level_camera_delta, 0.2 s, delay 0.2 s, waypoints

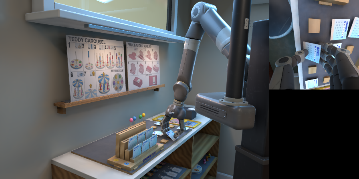R 224 436 1274, -16 98 11, -81 -20 55, 30, tips 0 -31 175, 30 21 178, 0 22 178, -30 21 178. Base. Camera 478, 0 14 99, 100 -3 0

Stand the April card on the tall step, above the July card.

R506496496500500499489t500506501i500493500m500495501r500494500 B500500500
